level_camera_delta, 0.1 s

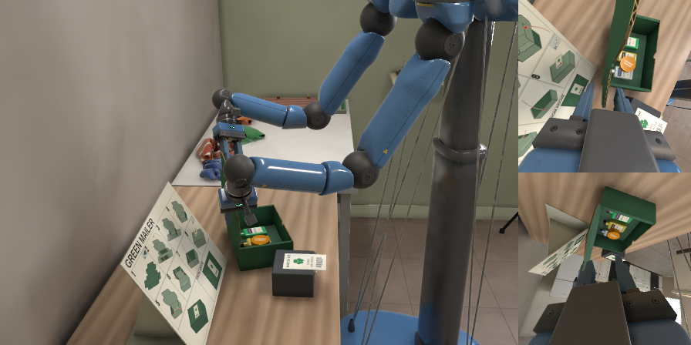R -110 634 1580, 13 72 -68, 81 31 49, 38. L -89 678 1273, -9 85 52, 98 -1 20, 38. Base. Camera 871, -2 39 92, 100 4 0

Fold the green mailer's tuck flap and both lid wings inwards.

R483484492485514485500 L500500500 B500500500
